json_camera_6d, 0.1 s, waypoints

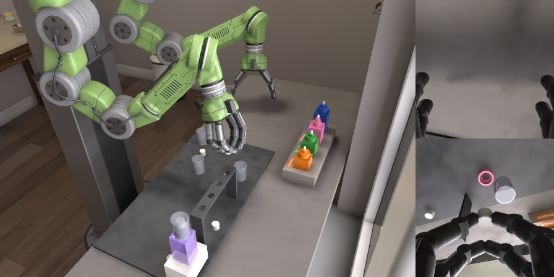R 62 24 910, 29 89 35, 71 -45 54, 12, tips 18 -13 146, 18 15 146, -18 5 143, -18 -5 143. L 164 -164 1272, 4 89 45, 98 5 -17, 126, tips 18 74 147, 18 -74 147, -18 -74 147, -18 74 147. Base. Camera 1453, -6 -80 -59
{"right": {"position": [0.062, 0.024, 0.910], "rotation": [-0.638, -0.094, 0.765, 0.713, -0.449, 0.539], "gripper": 0.012, "thumb": [0.018, -0.013, 0.146], "index": [0.018, 0.015, 0.146], "middle": [-0.018, 0.005, 0.143], "ring": [-0.018, -0.005, 0.143]}, "left": {"position": [0.164, -0.164, 1.272], "rotation": [0.177, -0.450, 0.875, 0.984, 0.048, -0.174], "gripper": 0.126, "thumb": [0.018, 0.074, 0.147], "index": [0.018, -0.074, 0.147], "middle": [-0.018, -0.074, 0.147], "ring": [-0.018, 0.074, 0.147]}, "base": [0.000, 0.000, 0.000]}

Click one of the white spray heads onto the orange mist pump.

{"right": {"position": [0.130, -0.003, 0.898], "rotation": [-0.680, -0.065, 0.730, 0.661, -0.483, 0.573], "gripper": 0.001, "thumb": [0.018, 0.008, 0.134], "index": [0.018, -0.018, 0.128], "middle": [-0.018, -0.016, 0.129], "ring": [-0.018, 0.017, 0.130]}, "left": {"position": [0.164, -0.164, 1.272], "rotation": [0.183, -0.446, 0.876, 0.983, 0.054, -0.177], "gripper": 0.126, "thumb": [0.018, 0.074, 0.147], "index": [0.018, -0.074, 0.147], "middle": [-0.018, -0.074, 0.147], "ring": [-0.018, 0.074, 0.147]}, "base": [0.000, 0.000, 0.000]}
